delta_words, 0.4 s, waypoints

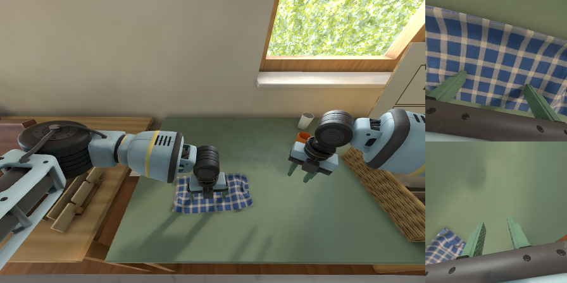R 297 429 267, 1 100 0, 86 -1 -52, 40. L -16 517 234, 0 100 1, 100 0 7, 105. Base. Head 0 45. Camera 531, 0 70 71, 100 0 0

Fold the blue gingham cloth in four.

R right 0 L down 2 near 30 cw 1 B500500500 E501500
